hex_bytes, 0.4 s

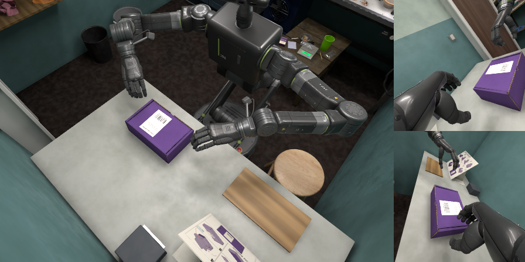R -203 793 660, 10 99 -13, 26 -15 -95, 51, tips 15 14 124, 21 80 125, 4 80 126, -12 80 122, -28 83 110. L 43 782 413, -52 85 -8, 84 53 14, 67, tips 15 -5 124, 21 -88 125, 4 -88 125, -12 -88 121, -27 -89 109. Base. Camera 1804, 2 86 51, 100 -2 0

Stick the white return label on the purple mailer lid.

67553F7006D085F9C64EE7FE79C8018018698017FF86A8007FF8718018068557F58057FE7FF8008008004CE800800800800800800800800800800800800800800800800800800
